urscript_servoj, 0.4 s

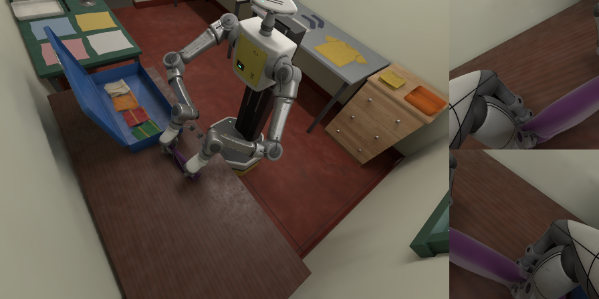R joints 68 17 -77 84 34 -68 84, 701 118 823, -1 12 -99, 99 13 0, 7, tips 16 33 135, 27 54 135, 8 59 137, -11 46 60. L joints 28 36 -25 106 24 -81 48, 682 272 822, 2 -12 -99, -99 -13 0, 4, tips 16 -35 135, 27 -54 136, 7 -56 136, -11 -46 60. Torso joints 676. Base. Camera 926 662 1776, -42 -35 -84, -78 61 14
servoj([1.1931, 0.3035, -1.3412, 1.4586, 0.5879, -1.1785, 1.4590]) # right
rq_move(237) # right
set_thumb([0.016, 0.033, 0.135]) # right
set_index([0.027, 0.054, 0.135]) # right
set_middle([0.008, 0.059, 0.137]) # right
set_ring([-0.011, 0.046, 0.060]) # right
servoj([0.4891, 0.6198, -0.4388, 1.8501, 0.4157, -1.4140, 0.8404]) # left
rq_move(246) # left
set_thumb([0.016, -0.035, 0.135]) # left
set_index([0.027, -0.054, 0.136]) # left
set_middle([0.007, -0.056, 0.136]) # left
set_ring([-0.011, -0.046, 0.060]) # left
set_torso([0.676])
set_base([0.000, 0.000, 0.0000])

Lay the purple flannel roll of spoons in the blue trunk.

servoj([1.2033, 0.3089, -1.3285, 1.4730, 0.5996, -1.1974, 1.4567]) # right
rq_move(254) # right
set_thumb([0.017, 0.049, 0.131]) # right
set_index([0.024, 0.046, 0.132]) # right
set_middle([0.006, 0.051, 0.132]) # right
servoj([0.5008, 0.6255, -0.4312, 1.8652, 0.4287, -1.4383, 0.8421]) # left
rq_move(255) # left
set_thumb([0.017, -0.052, 0.130]) # left
set_index([0.024, -0.046, 0.133]) # left
set_middle([0.006, -0.049, 0.133]) # left
set_base([0.000, 0.000, 0.0004])
